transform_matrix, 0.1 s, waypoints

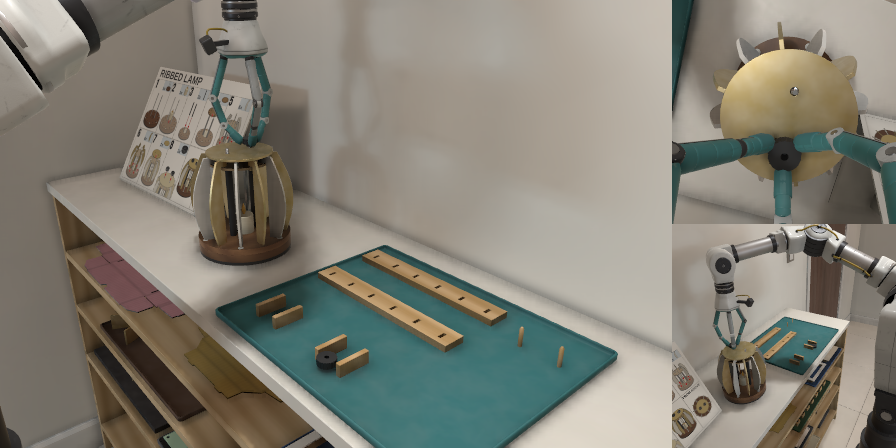R 539 159 207, 1 0 -100, 15 99 0, 20, tips 0 -15 199, 13 8 199, -16 8 199. Base. Camera 59 -779 478, 54 75 -39, 81 -58 -1
matrix: -0.988 0.152 0.006 0.539 0.152 0.988 0.002 0.159 -0.006 0.003 -1.000 0.207; gripper: 0.020; thumb: 0.000 -0.015 0.199; index: 0.013 0.008 0.199; middle: -0.016 0.008 0.199
base: 0.000 0.000 0.000

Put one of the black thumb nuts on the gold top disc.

matrix: -0.988 0.153 0.006 0.539 0.153 0.988 0.003 0.159 -0.005 0.004 -1.000 0.207; gripper: 0.005; thumb: 0.000 -0.007 0.196; index: 0.000 0.003 0.194; middle: -0.003 0.000 0.194
